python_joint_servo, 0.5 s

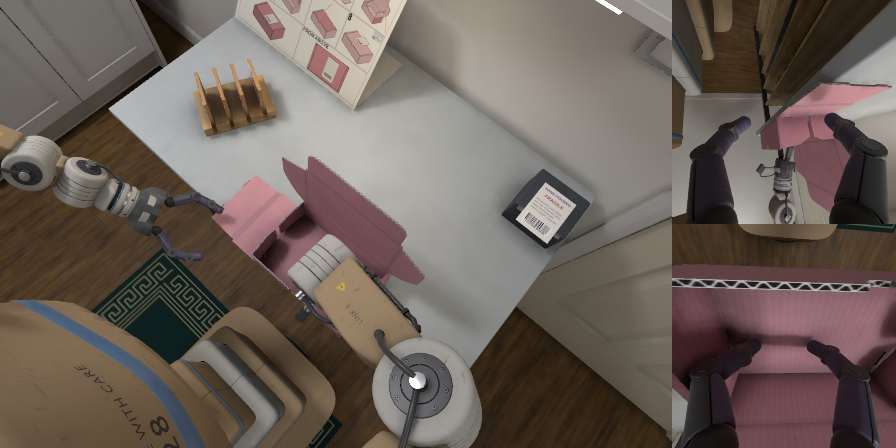R joints 87 -7 -120 78 -57 -10 86, 401 -29 860, 21 5 -98, -2 100 5, 53, tips 0 -35 145, 0 35 147. L joints 44 75 -101 119 1 -1 -55, 289 230 876, 38 -68 -62, 91 39 13, 87, tips 0 56 147, 0 -48 147. Torso joints 569. Base. Camera 256 -121 1670, 27 20 -94, 67 -74 4
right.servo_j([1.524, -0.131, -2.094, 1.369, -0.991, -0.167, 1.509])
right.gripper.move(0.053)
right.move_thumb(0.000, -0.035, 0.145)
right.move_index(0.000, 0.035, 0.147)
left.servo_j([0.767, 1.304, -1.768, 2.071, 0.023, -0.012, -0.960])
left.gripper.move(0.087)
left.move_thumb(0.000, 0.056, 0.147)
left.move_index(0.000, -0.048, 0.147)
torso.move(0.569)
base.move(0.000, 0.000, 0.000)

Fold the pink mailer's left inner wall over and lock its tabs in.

right.servo_j([1.509, -0.114, -2.101, 1.370, -0.959, -0.176, 1.491])
right.gripper.move(0.055)
right.move_thumb(0.000, -0.037, 0.147)
left.servo_j([0.645, 1.346, -1.813, 2.119, 0.215, -0.086, -1.056])
left.gripper.move(0.057)
left.move_thumb(0.000, 0.040, 0.147)
left.move_index(0.000, -0.033, 0.147)
